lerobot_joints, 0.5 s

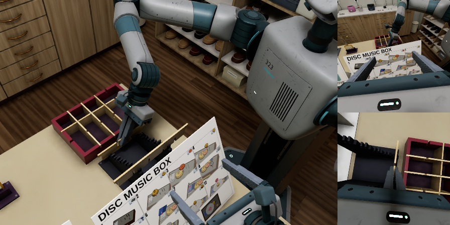R joints 94 46 -100 127 -115 73 69, 579 -169 63, 39 12 -91, 29 -96 0, 4. L joints 59 46 -19 113 -63 88 -17, 518 173 320, 1 -86 -51, -99 -8 11, 128. Torso joints 634. Camera 759 383 906, -35 -54 -77, -88 47 7
{"right_j1.pos": 93.7, "right_j2.pos": 45.9, "right_j3.pos": -99.7, "right_j4.pos": 127.2, "right_j5.pos": -115.0, "right_j6.pos": 73.2, "right_j7.pos": 69.4, "right_grip.pos": 3, "left_j1.pos": 58.6, "left_j2.pos": 46.0, "left_j3.pos": -19.0, "left_j4.pos": 112.9, "left_j5.pos": -63.2, "left_j6.pos": 88.1, "left_j7.pos": -16.6, "left_grip.pos": 100, "t1.pos": 634.1}

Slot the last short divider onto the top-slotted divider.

{"right_j1.pos": 99.0, "right_j2.pos": 47.7, "right_j3.pos": -98.0, "right_j4.pos": 127.0, "right_j5.pos": -106.8, "right_j6.pos": 72.2, "right_j7.pos": 59.9, "right_grip.pos": 0, "left_j1.pos": 59.1, "left_j2.pos": 45.9, "left_j3.pos": -19.1, "left_j4.pos": 112.8, "left_j5.pos": -63.1, "left_j6.pos": 88.3, "left_j7.pos": -16.3, "left_grip.pos": 100, "t1.pos": 631.3}
